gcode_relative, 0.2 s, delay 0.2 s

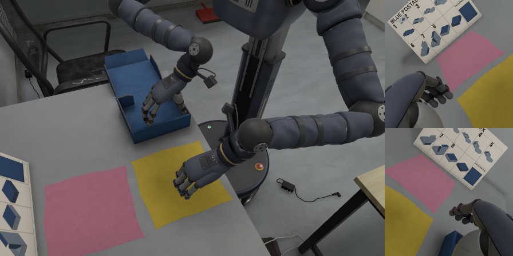R 467 47 972, 4 4 -100, 95 -31 3, 96, tips 15 -12 123, 21 106 124, 4 106 125, -12 106 122, -28 104 102. L 557 262 969, 0 -6 -100, -88 47 -3, 51, tips 14 -14 124, 21 -80 125, 4 -80 125, -13 -80 121, -28 -81 109. Base. Camera 849 496 1633, -48 -42 -77, -71 70 6

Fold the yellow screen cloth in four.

T1 G91 G1 X-0.2 Y-1.7 Z-0.2
T2 G91 G1 X0.1 Y-1.2 Z0.2 A0.0 B0.0 C0.0 S50.6
M100 (base) 0.1 0.0 0.0
